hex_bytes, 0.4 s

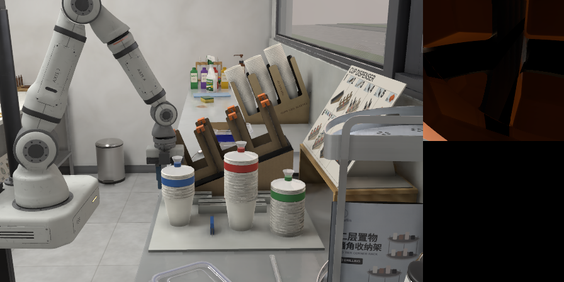R -144 504 1342, 0 100 -1, 100 0 3, 30. Camera 573, 0 26 96, 100 1 0

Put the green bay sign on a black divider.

8007F08EA800800800BA3
